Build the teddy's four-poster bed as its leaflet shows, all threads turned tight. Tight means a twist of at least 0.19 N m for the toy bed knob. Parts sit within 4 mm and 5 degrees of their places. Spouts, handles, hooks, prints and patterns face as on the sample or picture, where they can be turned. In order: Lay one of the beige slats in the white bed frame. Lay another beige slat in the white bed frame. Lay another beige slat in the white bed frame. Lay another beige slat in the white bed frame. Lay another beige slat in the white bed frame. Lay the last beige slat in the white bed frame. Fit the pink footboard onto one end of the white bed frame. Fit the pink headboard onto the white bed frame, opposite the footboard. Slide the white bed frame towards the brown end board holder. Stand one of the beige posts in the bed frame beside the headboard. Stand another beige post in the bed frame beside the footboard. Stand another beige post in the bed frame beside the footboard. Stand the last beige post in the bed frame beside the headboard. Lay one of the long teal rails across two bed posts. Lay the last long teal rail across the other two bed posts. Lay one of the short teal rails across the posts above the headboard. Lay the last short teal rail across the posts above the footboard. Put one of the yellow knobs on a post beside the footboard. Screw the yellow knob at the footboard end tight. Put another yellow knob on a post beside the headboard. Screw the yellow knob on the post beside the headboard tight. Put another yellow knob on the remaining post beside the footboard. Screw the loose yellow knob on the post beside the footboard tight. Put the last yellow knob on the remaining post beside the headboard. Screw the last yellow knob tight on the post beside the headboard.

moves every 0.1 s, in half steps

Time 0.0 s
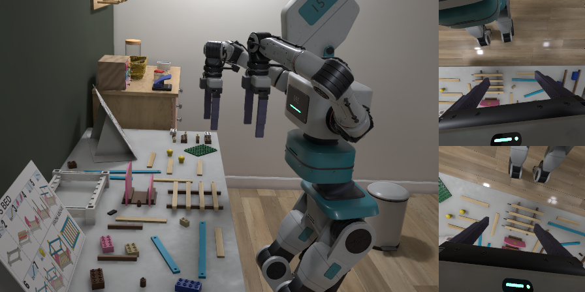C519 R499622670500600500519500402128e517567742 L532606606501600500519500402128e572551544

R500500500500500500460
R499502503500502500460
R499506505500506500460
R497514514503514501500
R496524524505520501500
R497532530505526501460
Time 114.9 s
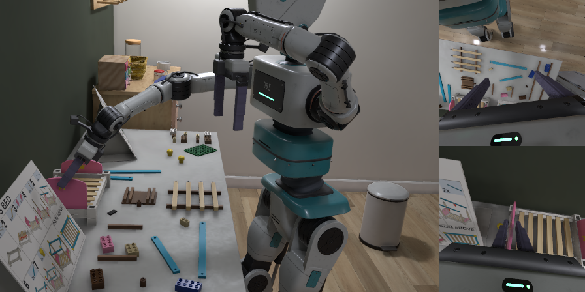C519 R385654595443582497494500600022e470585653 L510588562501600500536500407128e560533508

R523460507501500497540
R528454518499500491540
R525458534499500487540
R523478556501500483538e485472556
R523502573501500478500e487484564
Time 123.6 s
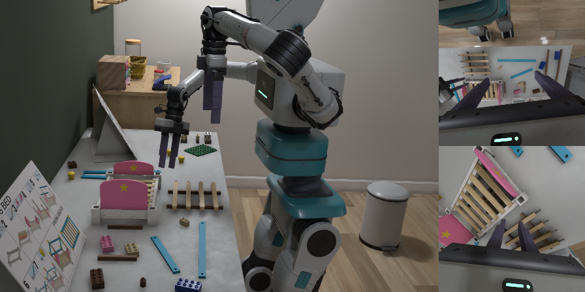C519 R461663658490595472573526563035e501583743 L499588576501600500518500402128e538533513

B500500448
B500500463
B500500480
R499500498 L501500497 B495500495
R498500497 B483500501
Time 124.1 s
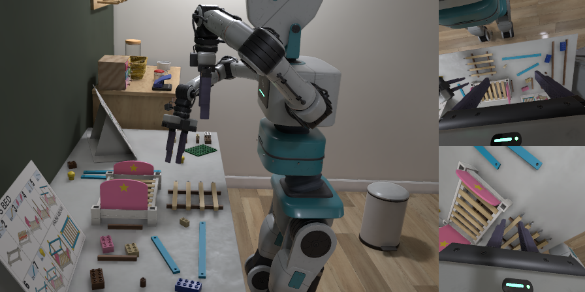C519 R466663671487595473580526554035e516583751 L494588585501600500506500400128e525533518

L503498498 B468500501
B454500500
B447500500
B446500500
B452500500
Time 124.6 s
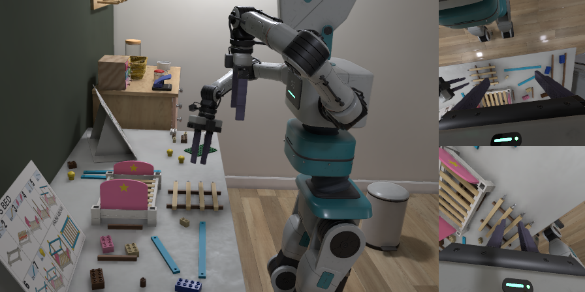C519 R489662672487595473580526554035e539583752 L518588586501600500506500400128e549533519

B463500500
R498502501 B478500500
B493500504
B501500516
B502500532
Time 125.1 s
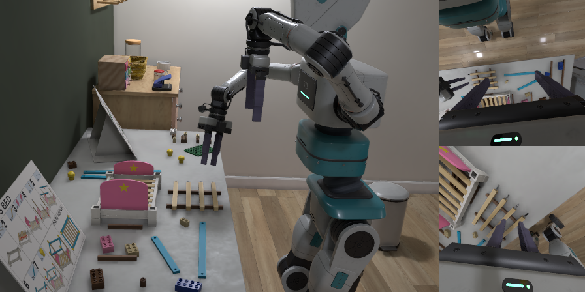C519 R498663670488595472578526557035e548583751 L529588585501600500509500400128e562533519

R501500497 L501500497 B501500543
R502498496 B500500542
B499500529
hold
R500500504
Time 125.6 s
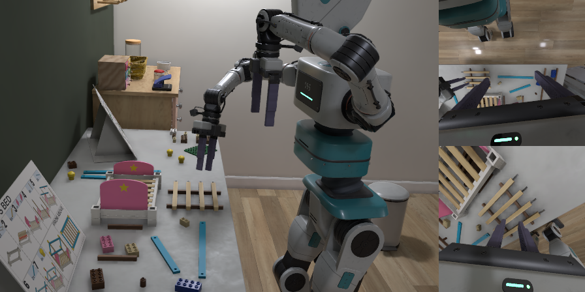C519 R495663657491595472572526565035e533583743 L535588576501600500520500402128e575533514

hold
hold
hold
hold
hold
R502502499499502498500
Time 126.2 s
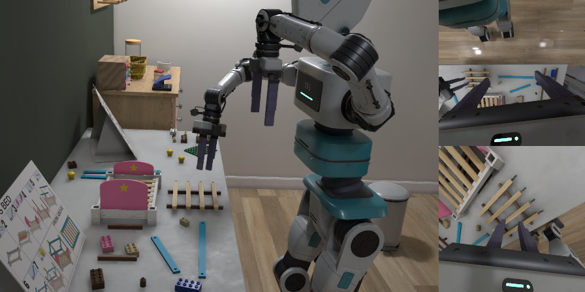C519 R495663658491595471572526564035e534583743 L535588576501600500520500402128e575533514

R504506500497506495500
R507510500493512492500
R510514501490518487500
R514518501488524484500
R516522500487526482500
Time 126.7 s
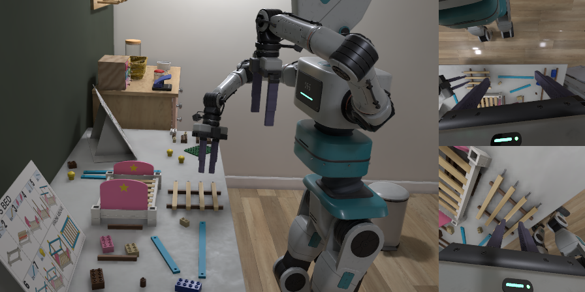C519 R498666658496593465584522550035e536585745 L534588576501600500519500402128e575533514

R518522499485526483500
R516522500484526482500
R516522500486526481500
R516520500487526482500
R516520500485526483500
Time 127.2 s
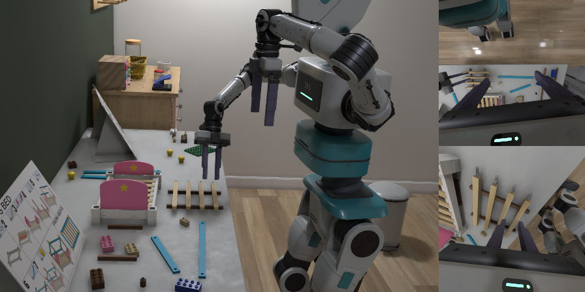C519 R503672658501588453596512525035e541588748 L534588576501600500520500402128e575533514

R516520500484526482500
R513518499487524482500
R512516500489520486500
R507512500492514491500
R504506500497508495500
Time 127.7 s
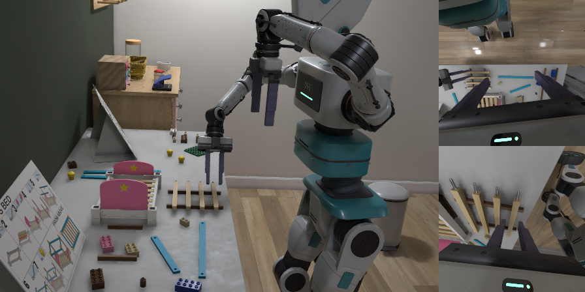C519 R506676658503582443600501506035e545590751 L535588576501600500520500402128e575533514

R502502499499504498500
hold
hold
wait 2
R501504497
R501510495
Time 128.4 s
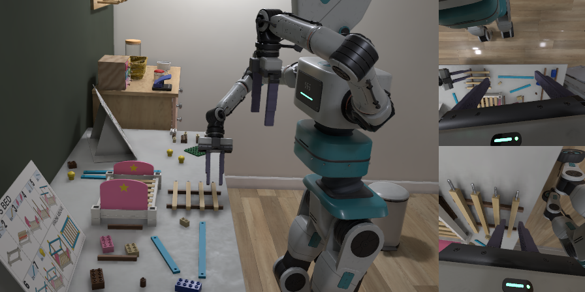C519 R506677657502582443600501505035e545590751 L535588576501600500520500402128e575533514

R502518487
R501522483499498498500
R501524483
R501522486
R502520485
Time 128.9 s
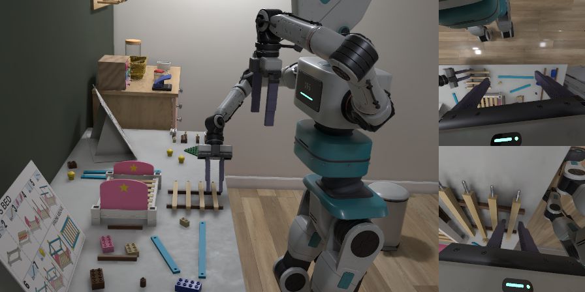C519 R506683653504582443600500506035e542594747 L534588576501600500520500402128e575533514

R502516487
R499512491
R498508497
hold
hold
R502500499500500500465
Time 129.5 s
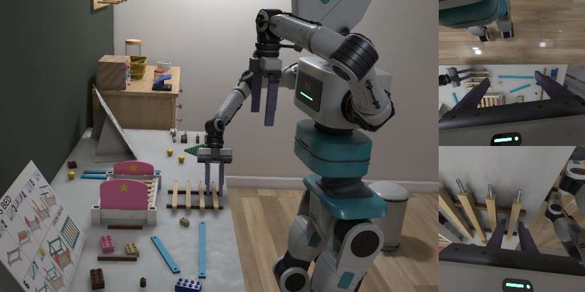C519 R506685651504582443600500506035e540596746 L535588576501600500520500402128e575533514

hold
hold
hold
hold
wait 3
R500492500
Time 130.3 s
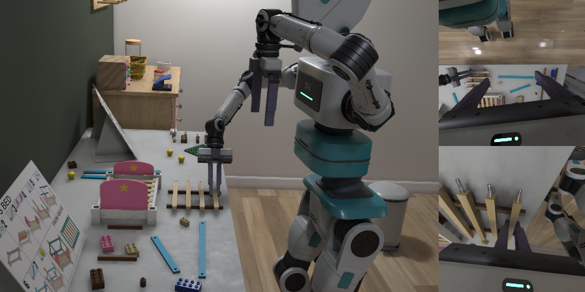C519 R506685651504582443600500506015e540596746 L535588576501600500520500402128e575533514

R500484500
R497470499501500502500
R495460496502498503500
R490456492502496508500e494476501
R485460486504492514500e488478496
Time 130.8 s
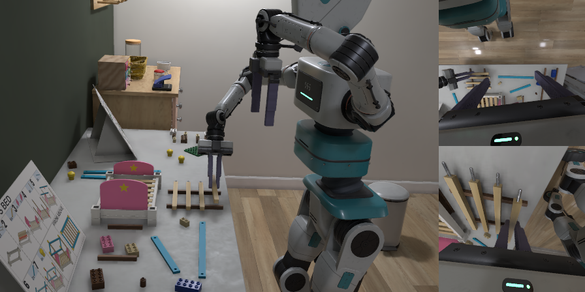C519 R505676650501583444600504508015e540592747 L535588576501600500520500402128e575533514

R477468477508486521500e481488488
R472474470509482527500
R466476467510482532500
R466478467510482532500
R466478467511482533500
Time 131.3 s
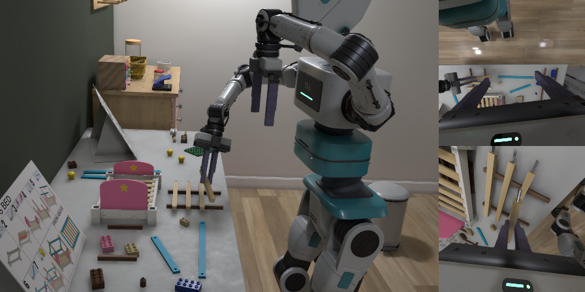C519 R497669642487586451592529526015e534590742 L535588576501600500520500402128e575533514

R468478466511482533500
R466478467510482532500
R466478467511482530500
R466476467514482531500
R468476466516482530500
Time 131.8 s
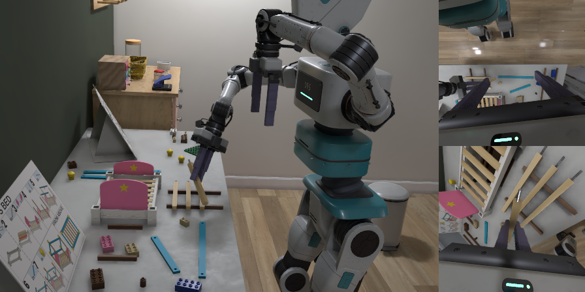C519 R488664634471585457576548543015e527590734 L534588576501600500520500402128e575533514

R469476468518482526500e465486454
R467478469520482525500e464484449
R467478469521482527500e467484450
R467476469521482527500
R467474469521482527500
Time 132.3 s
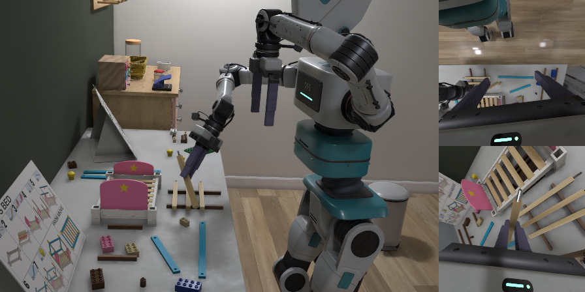C519 R479657624454583467551554566015e518586720 L534588576501600500520500402128e575533514

R467476469521482527500
R467476469521484527500
R467476469523484526500
R469476468523484523500
R469474468525484522500e483472438
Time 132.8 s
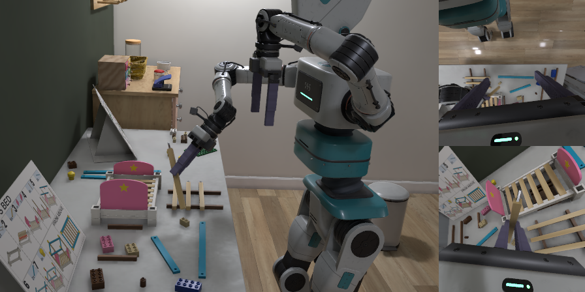C519 R470650615440576476527548584015e512582706 L534588576501600500520500402128e575533514

R469474468527486521500
R469474468529486520500
R470476469530486519500
R468474470530486519500
R468476470530488519500
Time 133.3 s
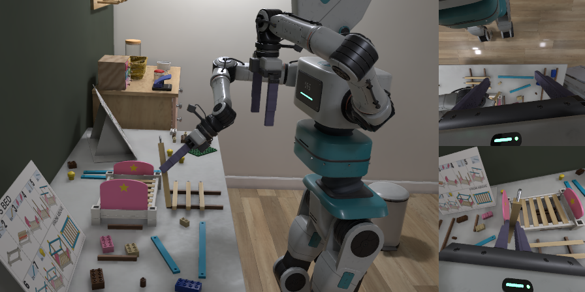C519 R461643607429569488508525597015e509575688 L535588576501600500520500402128e575533514

R469474468529488520500
R471478468529488520500
R473484472528488518500
R479496477520490514500
R483506484512494509500e506498471
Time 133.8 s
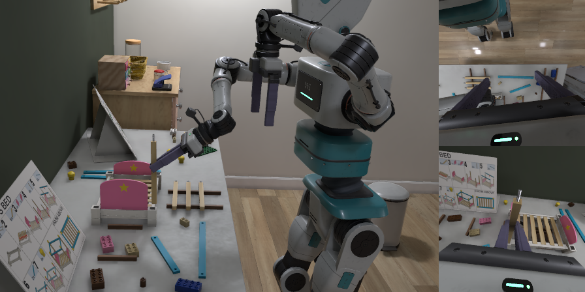C519 R454640599419559496496502600015e511573673 L535588576501600500520500402128e575533514

R491514494508496505500
R498512497
R502508499
hold
hold
R500500500
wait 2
R500502500
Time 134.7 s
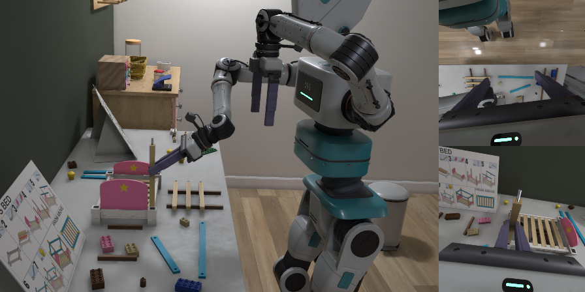C519 R453642598419558496495500600015e511573670 L534588576501600500520500402128e575533514

R501504502
R503508501
R503508501
R502510499
R500512500
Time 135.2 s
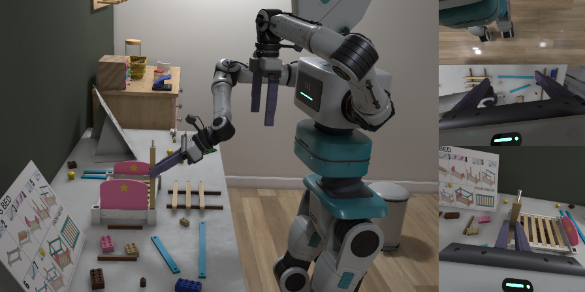C519 R454644599419558496495500600015e511575670 L535588576501600500520500402128e575533514

R500514500
R500518500
R501522502
R501520502
R500518500
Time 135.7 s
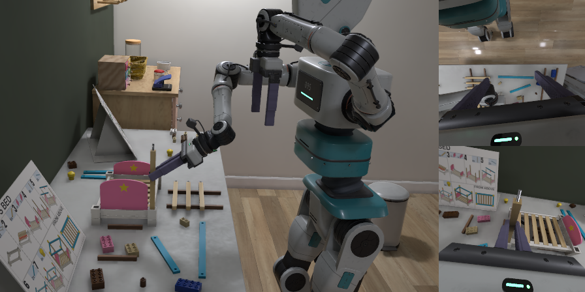C519 R454647599418557496495500600015e511577669 L535588576501600500520500402128e575533514

R500514500
hold
hold
R501530502
R498546501
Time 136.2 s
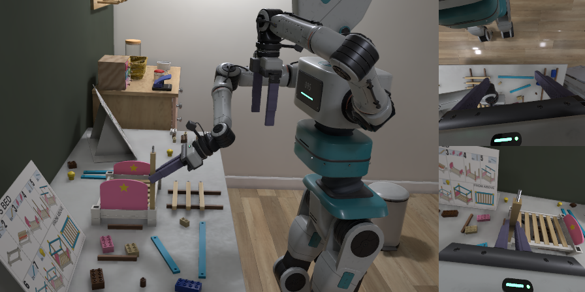C519 R454650598418557496495500600015e511578669 L535588576501600500520500402128e575533514

R497548502
R494536501
R496524500500500500500
R498520501
R501514502
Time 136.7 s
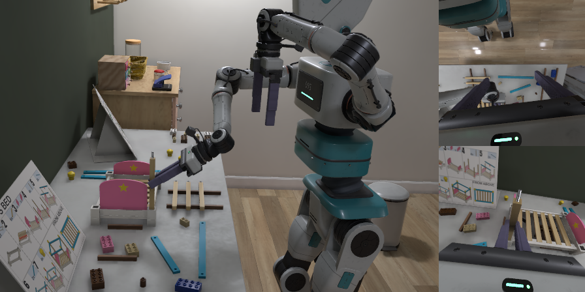C519 R453653598418557496495500600015e512581668 L535588576500600500520500402128e575533514

R504506502
R504504502
hold
hold
R501504502501500497523
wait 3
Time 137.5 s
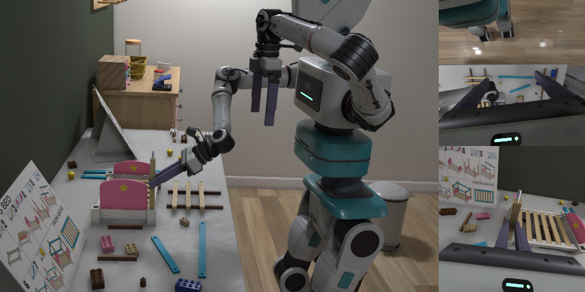C519 R453653598418557496495500600015e512581668 L535588576501600500520500402128e575533514

hold
R500500500
hold
hold
R506496499
R514490501
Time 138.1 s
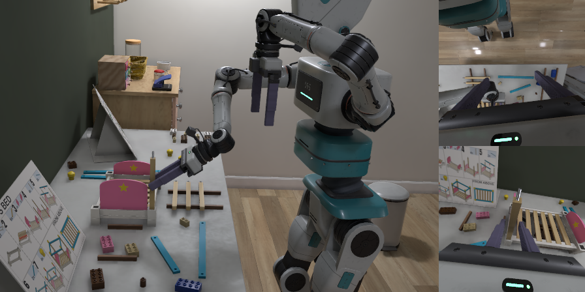C519 R454653599418558496495500600038e512581668 L534588576501600500520500402128e575533514

R527482502
R535474504500500500497e498476504
R539474507496502498500
R536482513490504495500
R526494519482506490500
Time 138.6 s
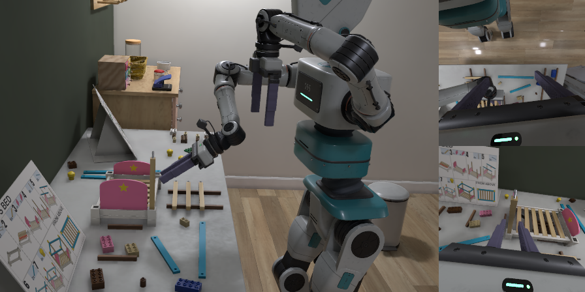C519 R463647600419559494496504600035e511576672 L535588576501600500520500402128e575534514

R514508527477508486500
R506518529474510483500
R503522531471510483500
R503520531468510482500
R503520531468510482500e503514571
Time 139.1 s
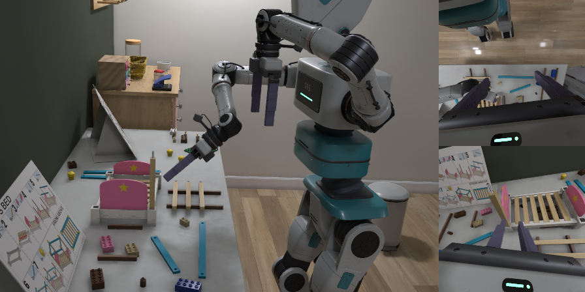C519 R465651608428568485507529596035e509580689 L534588576501600500520500402128e575534514

R501520532468510482500e508516570
R503520531468510482500e511518573
R503520531470510481500
R503518531471510480500
R501518532473512479500
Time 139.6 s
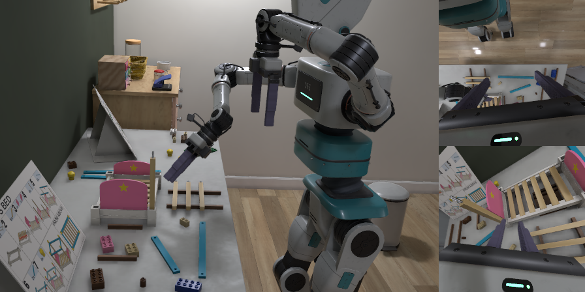C519 R466656617439573471523552582035e513584708 L535588576501600500520500402128e575533514

R503520531475512478500
R503520531477514477500
R504520533476514475500e520502544
R502518534477514474500e521496546
R502518534477512474500
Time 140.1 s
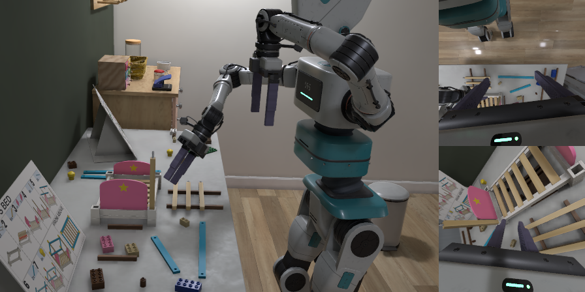C519 R467662626451578460546561564035e518586722 L535588576501600500520500402128e575533514

R504518533477512474500
R504518533477514474500
R503518531479514473500
R503518531479514473500
R504518533481514472500
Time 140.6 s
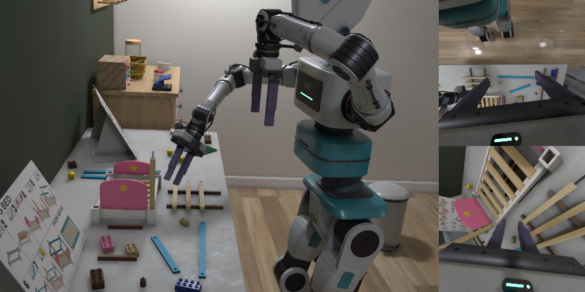C519 R467666634465579449568559544035e524588731 L535588576501600500520500402128e575533514

R505518535482512471500
R504518533484512470500
R504518533486514469500
R505518532488514468500
R506518534488514468500
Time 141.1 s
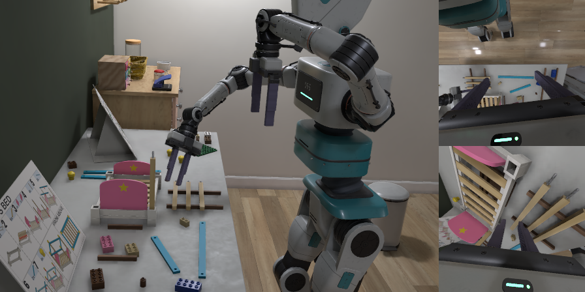C519 R468671644481578441587541527035e528591735 L535588576501600500520500402128e575533514

R505516532486514466500
R504514533488512465500
R505514532489512467500
R505516532489514470500
R503514528490512471500
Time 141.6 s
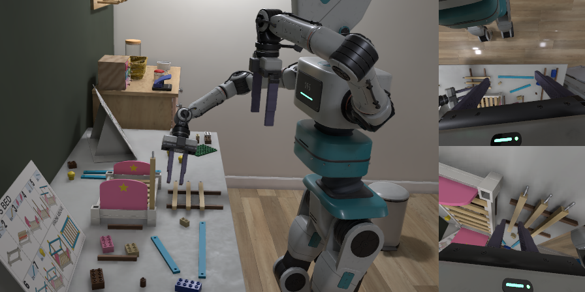C519 R469676653497575434598515512035e530596735 L534588576501600500520500402128e575533514

R503512524492510475500
R500508516494508483500
R502506511495504489500
hold
hold
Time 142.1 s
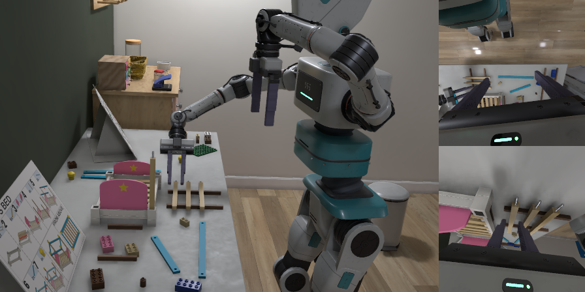C519 R470678657504571429600500506035e529599734 L535588576501600500520500402128e575533514

R498500501
hold
hold
hold
R500504496
R502508492
